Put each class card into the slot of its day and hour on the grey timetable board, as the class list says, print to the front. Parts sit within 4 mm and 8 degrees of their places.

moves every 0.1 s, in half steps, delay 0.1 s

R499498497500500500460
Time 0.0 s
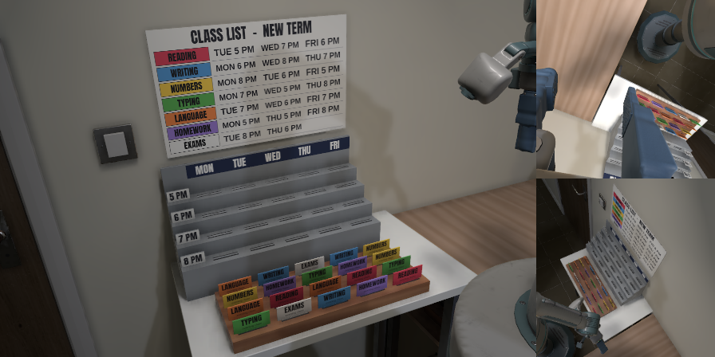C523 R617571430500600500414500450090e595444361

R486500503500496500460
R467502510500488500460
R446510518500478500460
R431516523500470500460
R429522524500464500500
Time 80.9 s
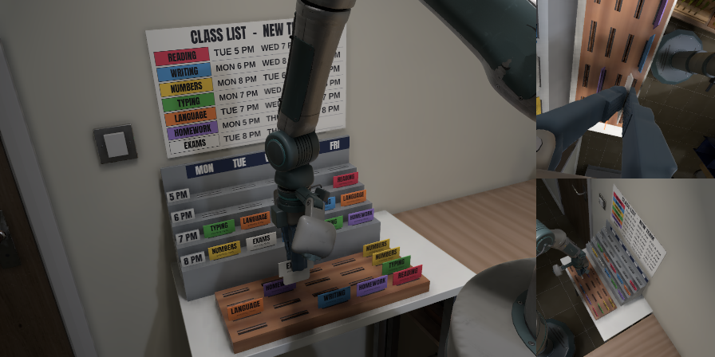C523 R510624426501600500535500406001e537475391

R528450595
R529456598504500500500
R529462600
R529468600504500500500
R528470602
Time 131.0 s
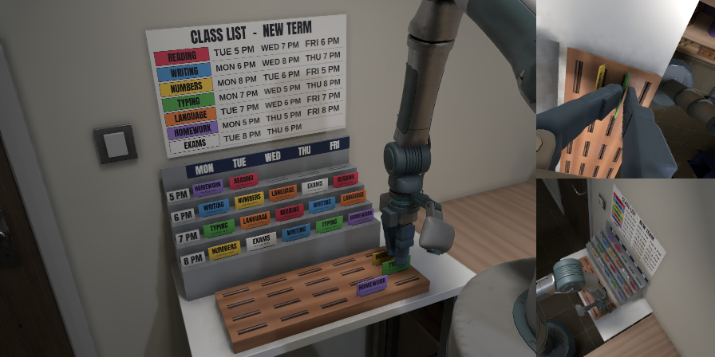C523 R569645449500600499535499406008e574491417

hold
hold
hold
hold
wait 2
R497498497
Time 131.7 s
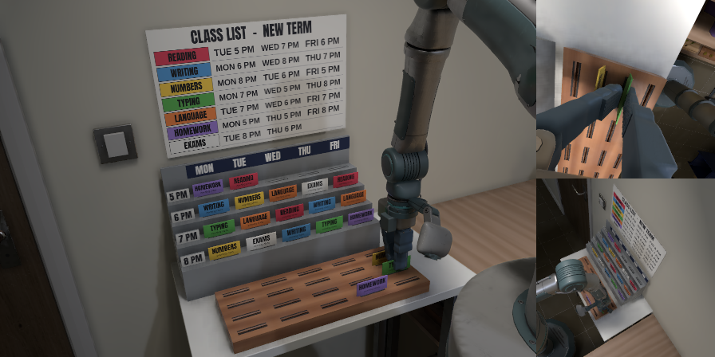C523 R569647450501600499535499406008e573493418

hold
hold
hold
R501496498500500500492
hold
hold
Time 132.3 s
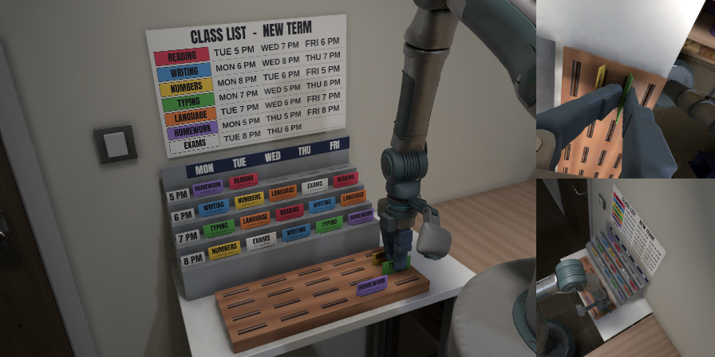C523 R569647449501600499535498406007e573493418

hold
R499494497
R499478497
R497458497
R494438499
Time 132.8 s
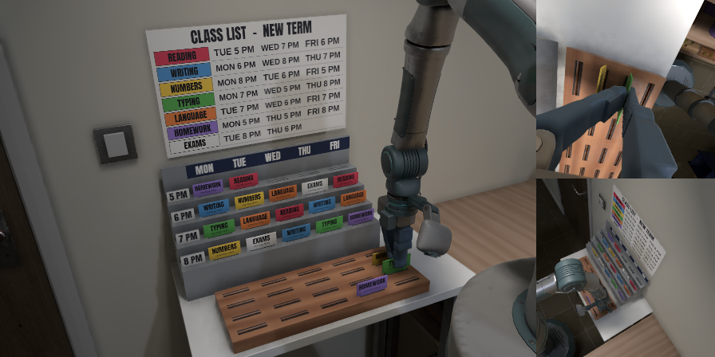C523 R569645450501600499535499406001e573492417

R487426505502500501500
R468420519504500502500
R449418532504500502500
R432422540506500502500
R425426546507500503500
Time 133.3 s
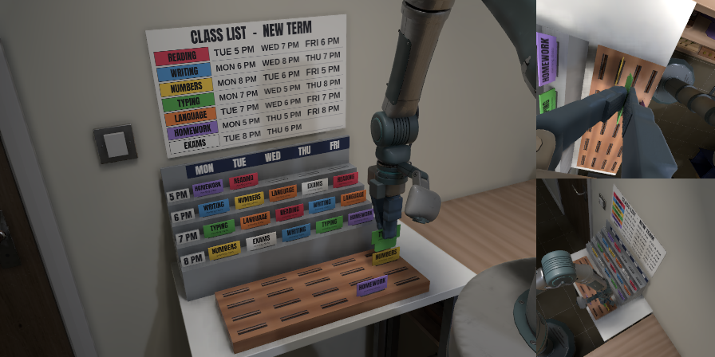C523 R561626455500600501535501406001e571479409

R422434549507500503500
R419438550507500503500
R419442552509500504500
R416444553509500504500
R415448555509500504500
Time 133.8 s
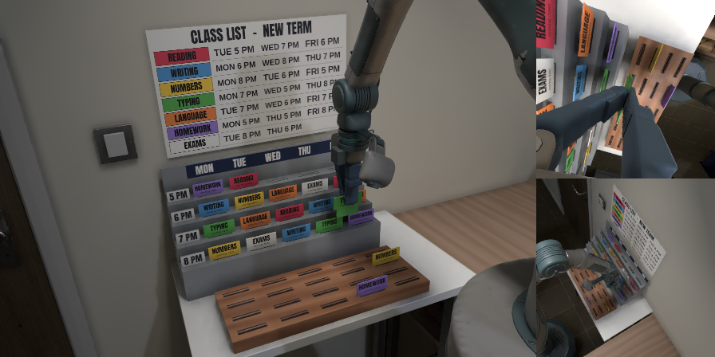C523 R541611468498600508535508407001e562474403

R415452555509500504500
R414456557509500504500
R414458558509498504500
R413464560509498504500
R416472562507500503500
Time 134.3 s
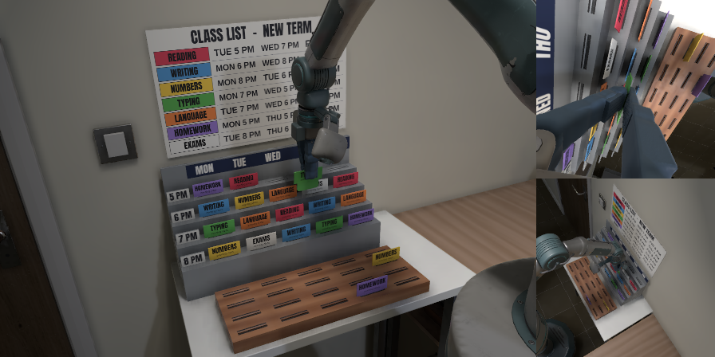C523 R519600483495599514535515408001e554478403

R424484559507500503500
R436494551
R456504536
R475506522504500502500
R490504509
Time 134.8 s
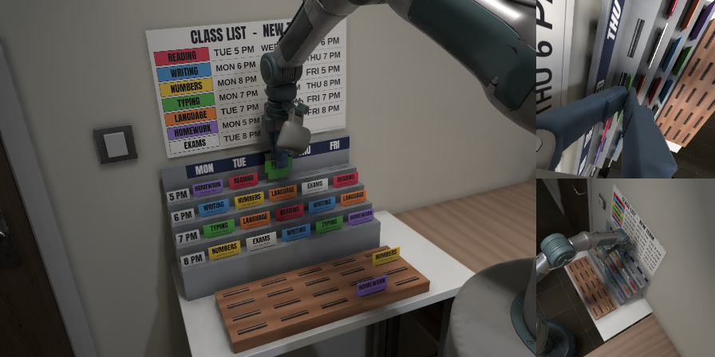C523 R503598496494598518535519408001e545490408

hold
hold
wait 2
R503498499
hold
hold
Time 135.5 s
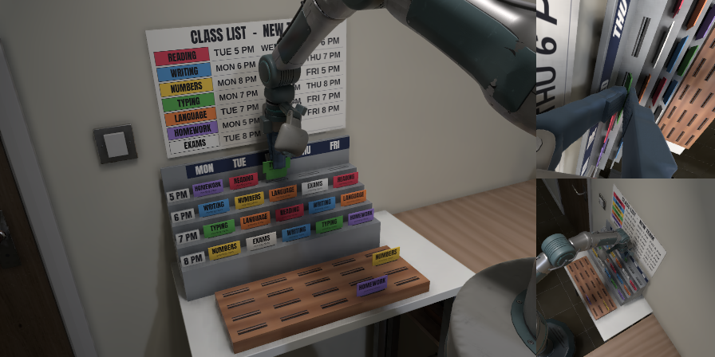C523 R502598497494598519535520408001e545491409

hold
R501504498
R503510499
R503512499
R501510498
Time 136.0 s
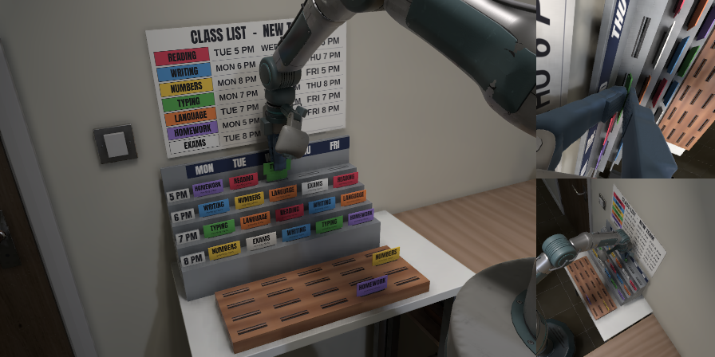C523 R502600497494598519535520408001e545492409

R501508498
R501508498
hold
hold
hold
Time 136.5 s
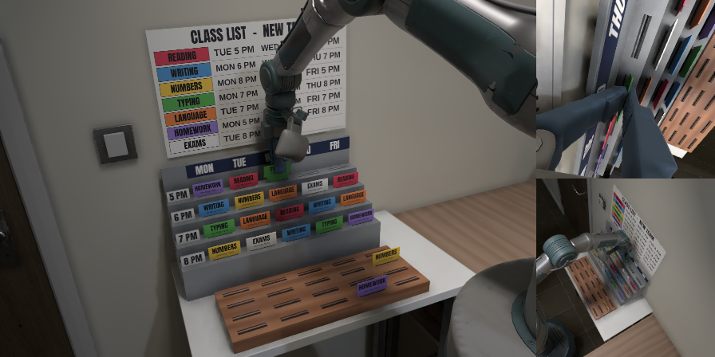C523 R502602498494598519534520408001e544493410

R501500498500500500510
R501500498500500500503
hold
R501492498
R498488504
R501490498
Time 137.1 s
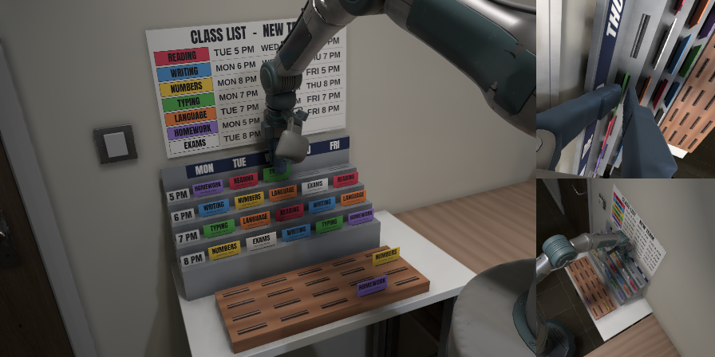C523 R502602498493598520534521408008e544493410

hold
hold
hold
hold
hold
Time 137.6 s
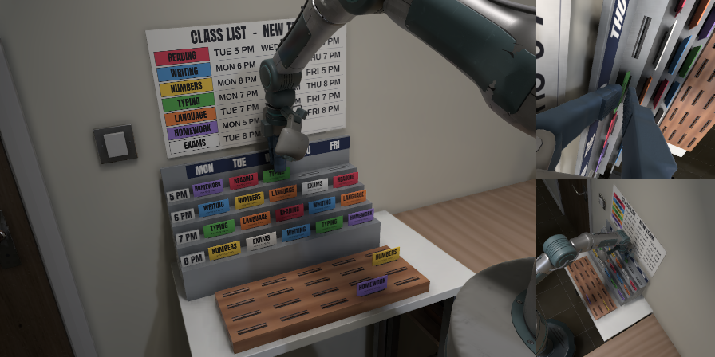C523 R502601498494598519534520408008e545493410

hold
R503488493
R509482484
R527488464498500499500
R543504440496500498500
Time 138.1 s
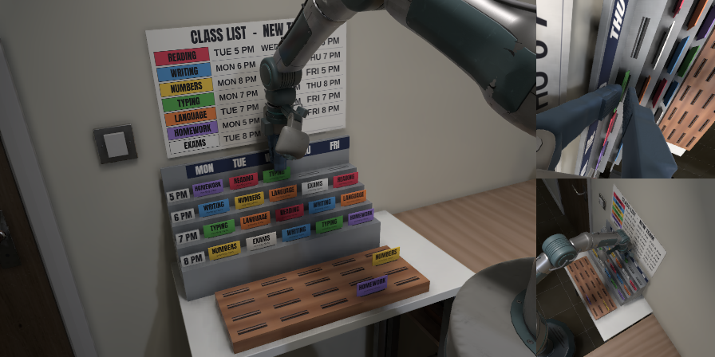C523 R503599497494598519534520408008e545491409

R558518423494500499500
R564526412494500499500
R568534408493500497500
R567538407491500496500
R564542408489500495500
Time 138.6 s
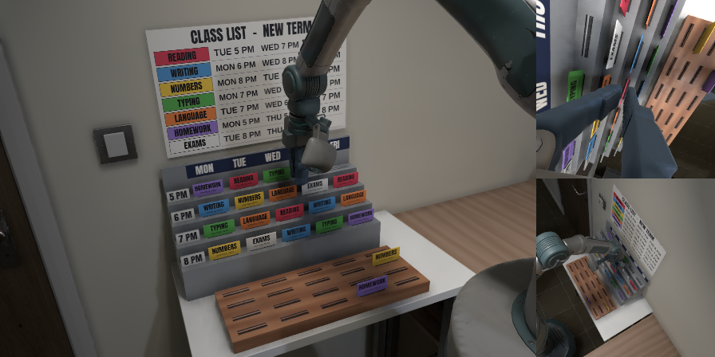C523 R517604478494599515535516408008e551478402

R565542411489500495500
R565544411491500496500
R564546412491500496500
R562550412491500496500
R562554413491500496500
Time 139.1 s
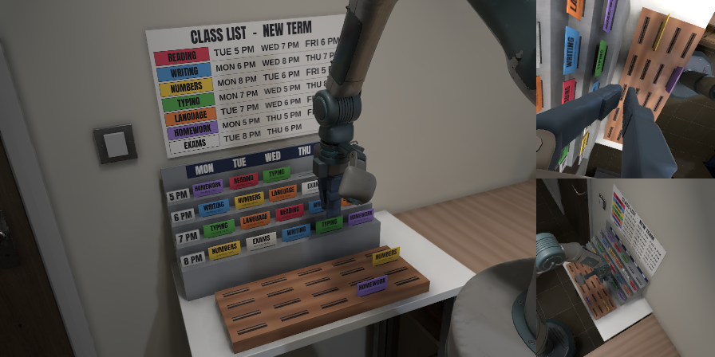C523 R533616455497600508535508407008e556473400

R561558415491500496500
R557562420491500496500
R550568430493500497500
R540572443494500498500
R524570465
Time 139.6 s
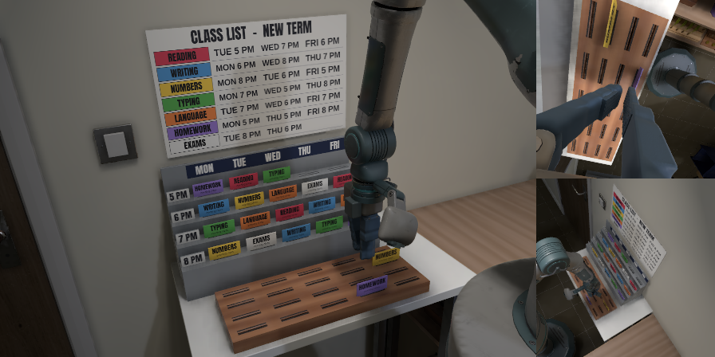C523 R548632435500600501535501406008e559478405

R510560487498500499500
R500546500
R498532504
R497516501
hold
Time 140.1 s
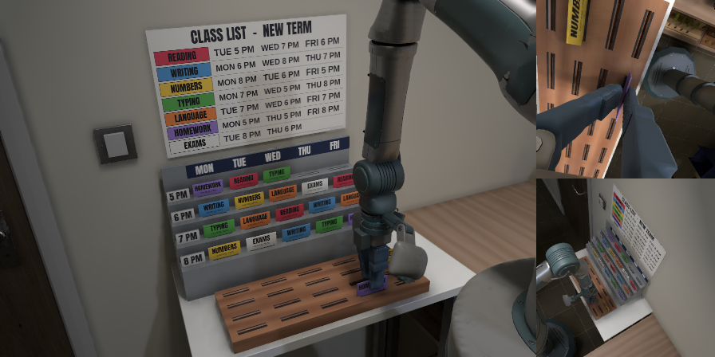C523 R551647432501600499535499406008e558489412

hold
hold
R501498498500500500492
hold
hold
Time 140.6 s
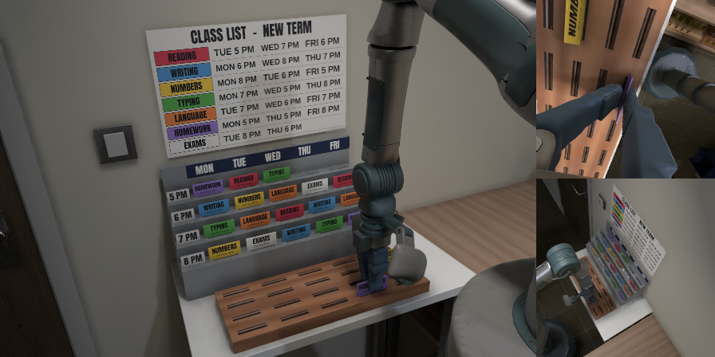C523 R551647432501600499535499406008e557490413

hold
hold
R499482497
R499460497
R499436502
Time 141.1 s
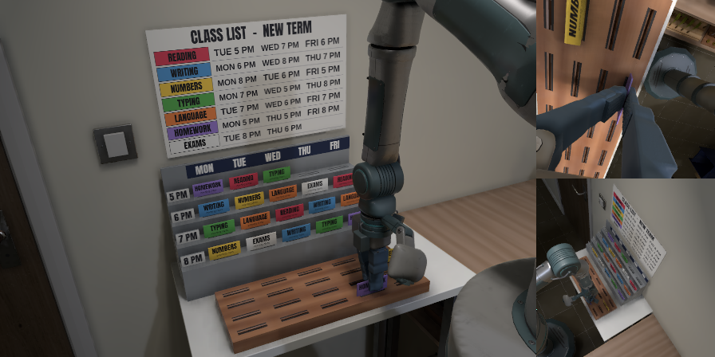C523 R551647432501600499535499406001e558489412

R495422511502500501500
R487414534504500502500
R478412556504500502500
R471416577506500502500
R467422586507500503500
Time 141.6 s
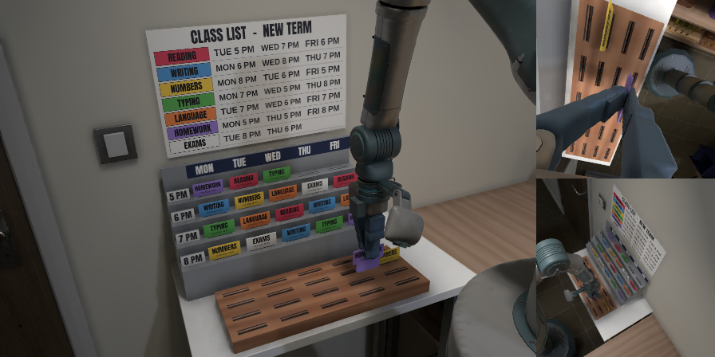C523 R548628438500600501535501406001e560475403

R467428590509500504500
R466432594510500502500
R465438596510500502500
R462442597511500505500
R463446600511500505500
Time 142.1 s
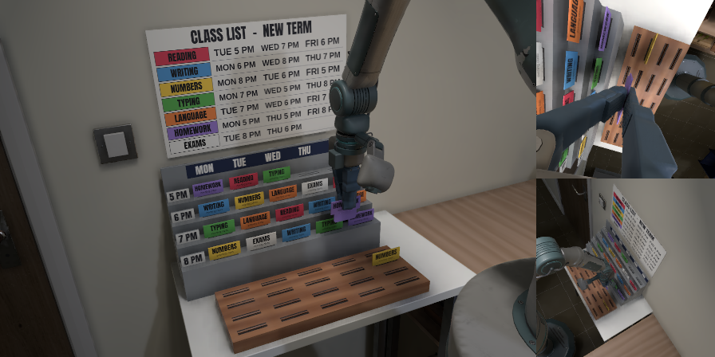C523 R540610462498600507535508407001e561472400

R462450601511500505500
R462454603510500502500
R461462605510500502500
R463474600509500504500
R465488590507500503500
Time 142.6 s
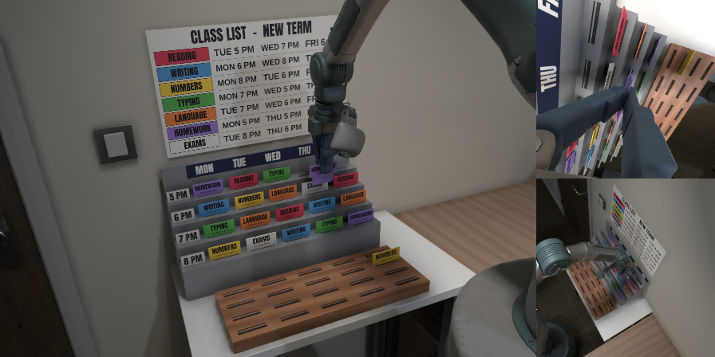C523 R530598489495599515535516408001e559479406

R475498568
R484506543504500502500
R492506518504500502500
R497502503
hold
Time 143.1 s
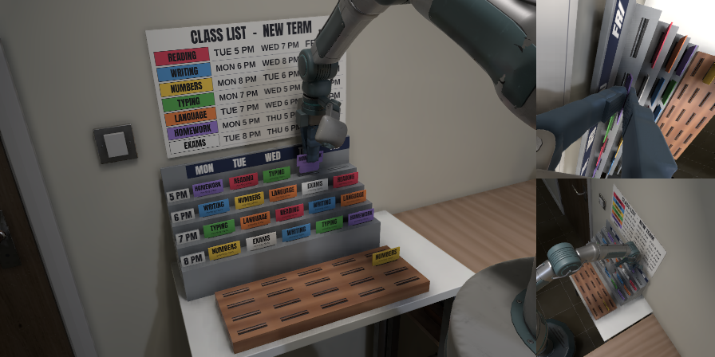C523 R524598505493598518535519408001e556491413

hold
hold
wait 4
R499502497
R498508499
R498512499
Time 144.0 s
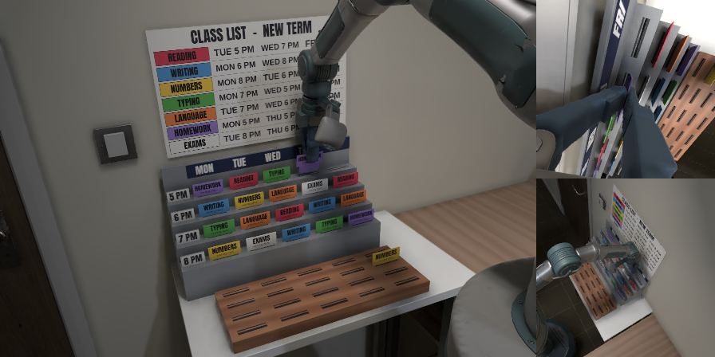C523 R524599505493598518535519408001e556491413

R499510497
R500510496
R499508497
hold
hold
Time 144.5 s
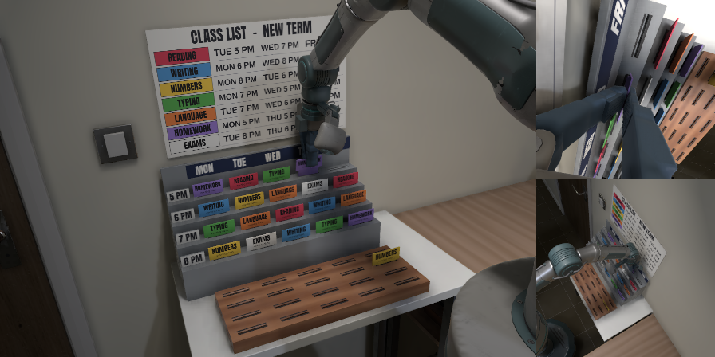C523 R524602506493598519534520408001e556493414

hold
R502500496500500500510
R502500496500500500503
R502496496
R499490497
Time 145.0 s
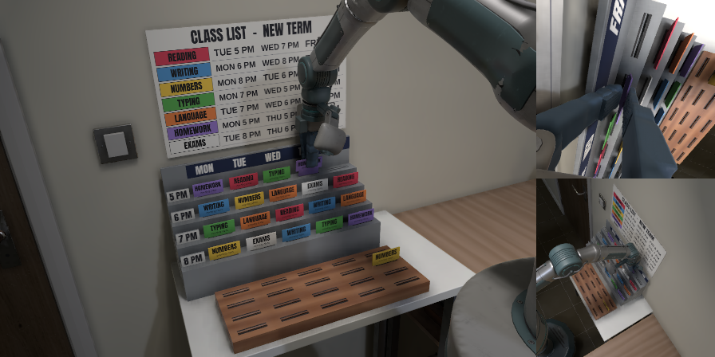C523 R524602505493598518534520408008e556493414

R498490499
hold
hold
hold
hold
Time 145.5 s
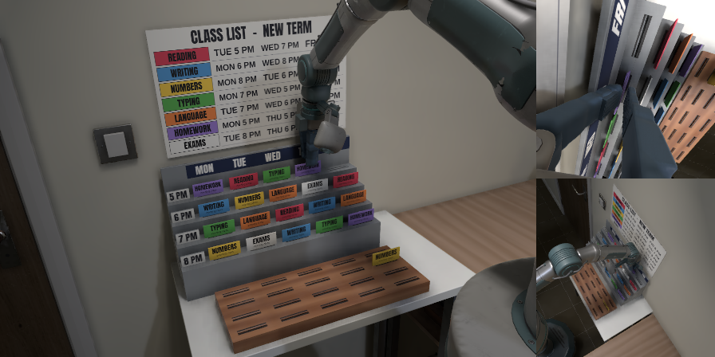C523 R524601506493598518534520408008e556492414

hold
hold
R503484493
R510476487
R525480467498500499500
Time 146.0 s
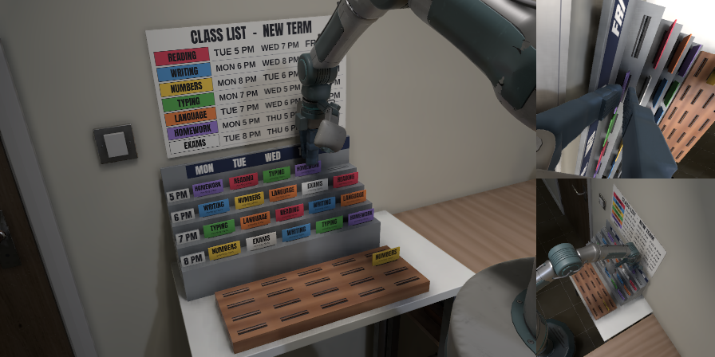C523 R524600505493598518534519408008e556492414

R542498448496500498500
R557520433494500498500
R566534424493500497500
R567546420491500496500
R567548422491500496500
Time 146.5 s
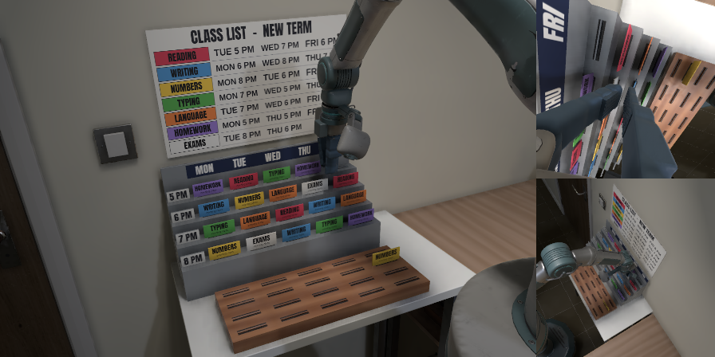C523 R537603491495599514535515407008e561482409

R566554424489500495500
R565556426489500495500
R563560425489500495500
R561564426489500495500
R559568430491500496500
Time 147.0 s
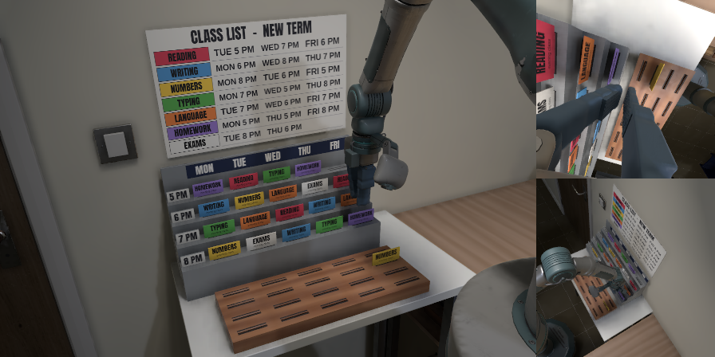C523 R553618472498600506535506407008e567480409

R554572436491500496500
R545578446493500497500
R534580456494500498500
R520572474496500498500
R506558492
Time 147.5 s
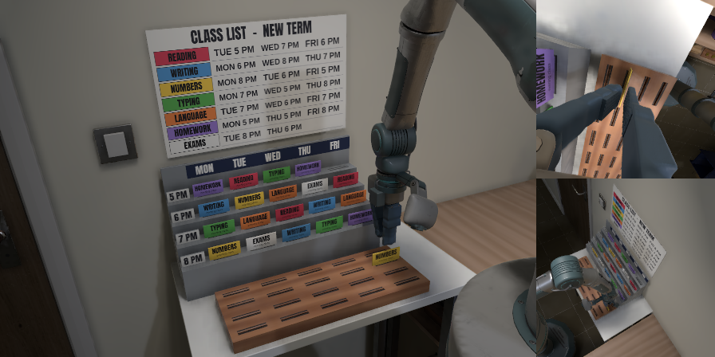C523 R565638459500600499535499406008e572488415

R497544501
R497530503
R498514499
hold
hold
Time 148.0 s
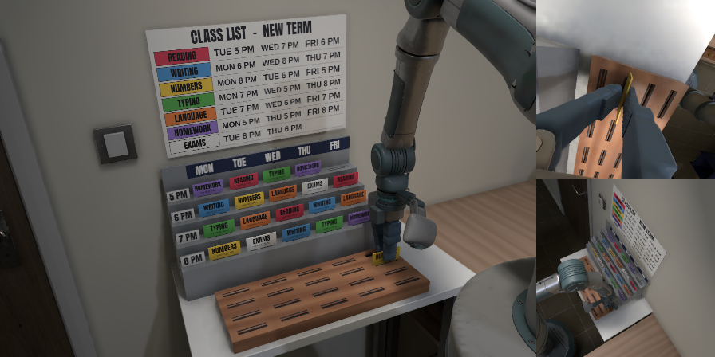C523 R565648459500600499535499406008e572496420

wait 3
R500496500
hold
R498496499
hold
hold
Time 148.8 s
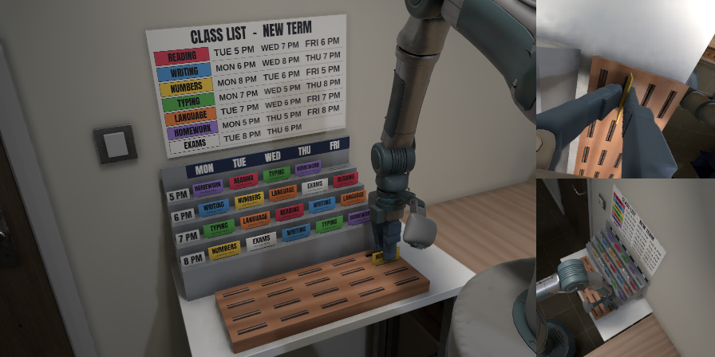C523 R565647459500600499535499406008e572496420

hold
R501498498500500500492
hold
hold
hold
hold
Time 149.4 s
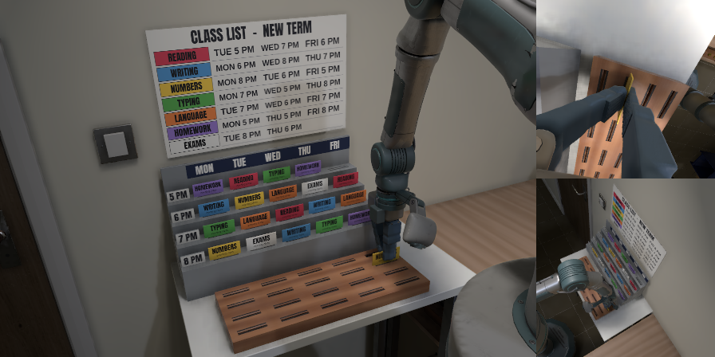C523 R565647459500600499535499406001e572496420

hold
R499486497
R499468497
R498444499
R496428505
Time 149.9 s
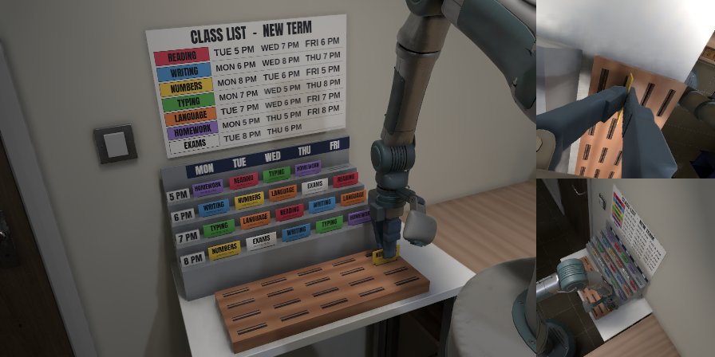C523 R565645459500600499535499406001e572494419

R491416520504500502500
R483410539506500502500
R477408558507500503500
R473412567508500501500
R472418575510500502500
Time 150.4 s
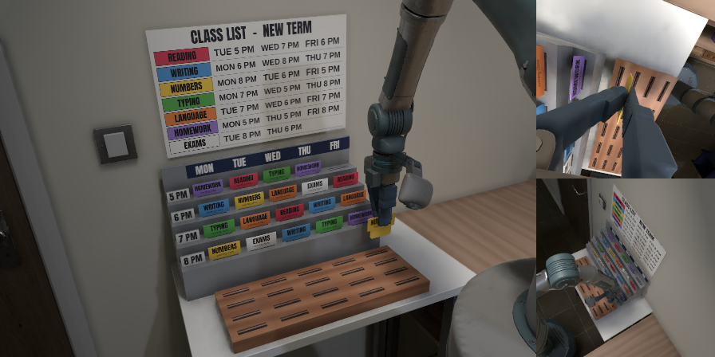C523 R562625467499600502535502406001e572482411

R468422578511500505500
R469426582513500506500
R468430584514500504500
R466436588512500503500
R463444591511500505500
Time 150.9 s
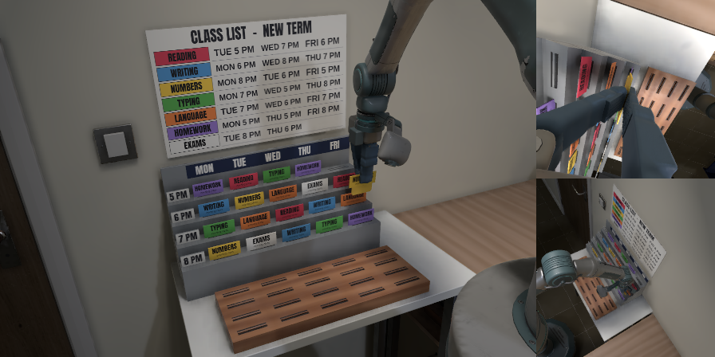C523 R555605488496599511535512407001e570479409

R465458590509500504500
R469476582507500503500
R474492565506500502500
R482504542506500502500
R491506520
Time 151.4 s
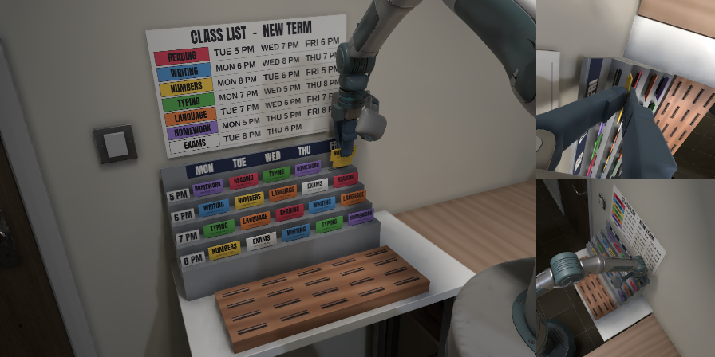C523 R546597510494598517535518408001e568490415

R498500506
hold
hold
hold
hold
hold
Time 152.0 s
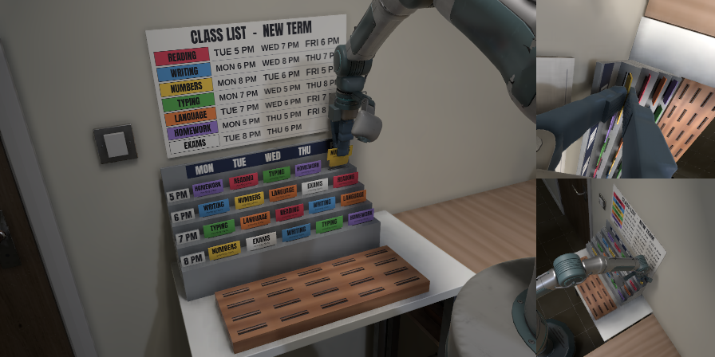C523 R545598513493598518535520408001e567492417

R500498496
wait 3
R499502497
R501508498
R501512498
R499510497
R499508497
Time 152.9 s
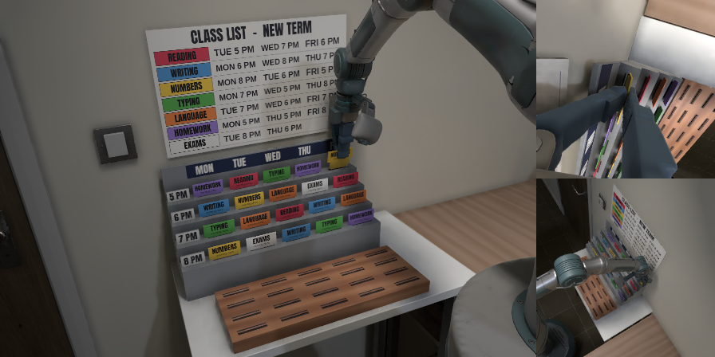C523 R545600513493598518535520408001e567494417

R499508497501500498500
hold
hold
hold
hold
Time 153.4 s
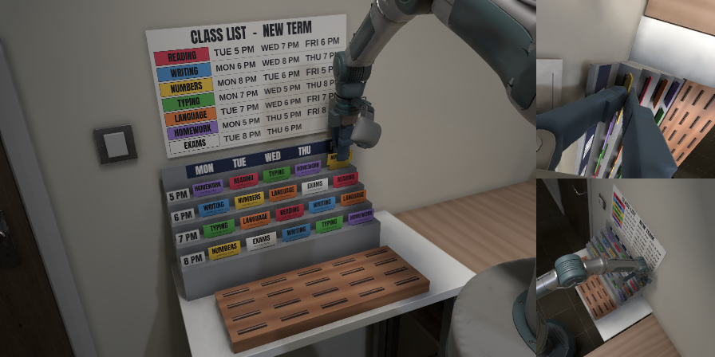C523 R545602514494598519534520408001e567495418

R500498496500500500510
R500498496500500500503
hold
R500492496
R499486497
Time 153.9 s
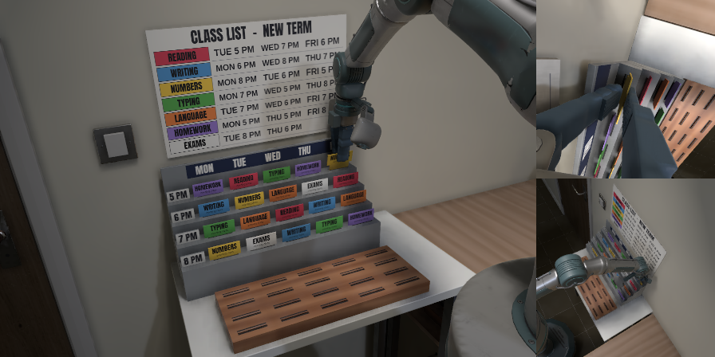C523 R545602513494598519534520408008e567495418

hold
hold
hold
R502478490
R504460480
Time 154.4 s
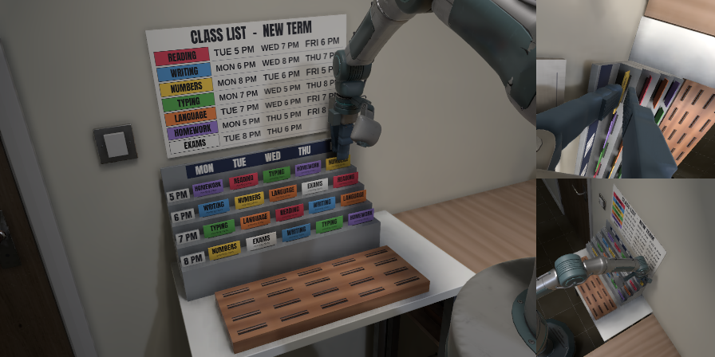C523 R545601514494598519534520408008e567494418

R514444454498500499500
R526442426
R534444408496500498500
R536450398494500498522
R535460395493500497500
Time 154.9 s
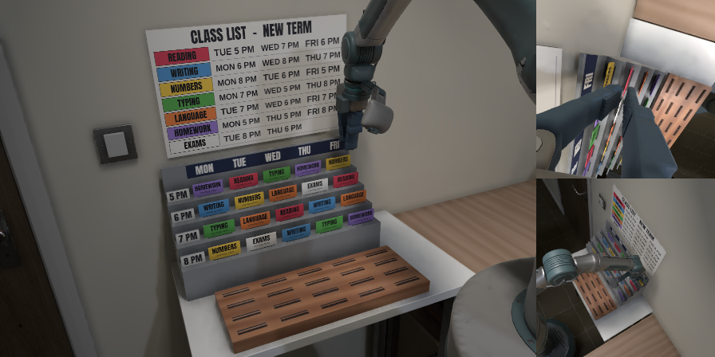C523 R550589501494598518534519408008e570478408

R535466393493500497540
R535474400494500499540
R530482411496500500540
R522492435496500498540
R514500458
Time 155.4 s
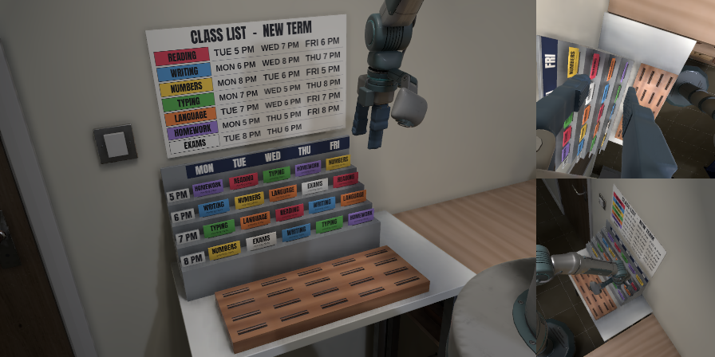C523 R559582476495599514534515407064e575460391

R506502481
R501500492
hold
hold
hold
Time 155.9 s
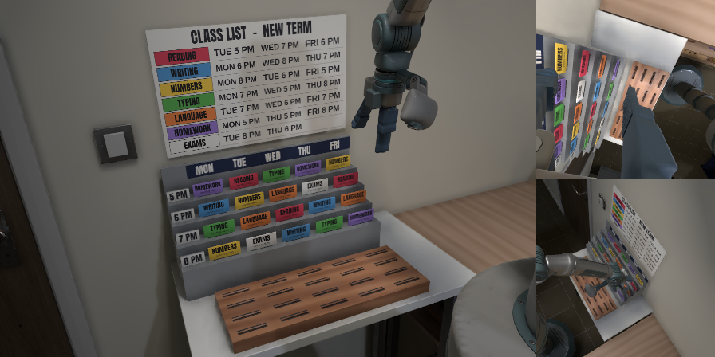C523 R561582471496599513535514407090e575458389

hold
hold
hold
hold
hold
